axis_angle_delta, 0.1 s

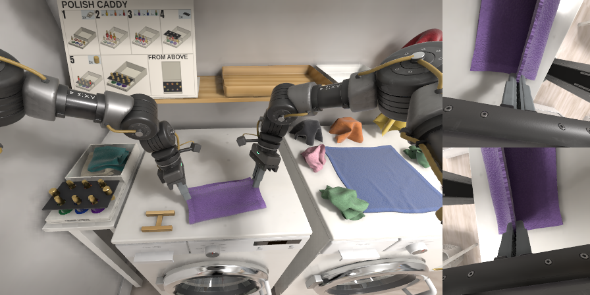R 513 -138 63, -34 24 -91, 93 19 -30, 3. L 478 86 63, -25 -28 -93, -93 -19 30, 3. Base. Head -3 41. Camera 135 -4 558, 75 -4 -66, -5 -100 0

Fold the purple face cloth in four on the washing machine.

right position: 1.2 0.2 -0.8; rotation: -0.40 0.92 0.00 2.2; gripper: 0.5
left position: 1.3 0.2 -0.8; rotation: -0.19 0.98 0.00 2.1; gripper: 0.0
head: 0.1 -0.1
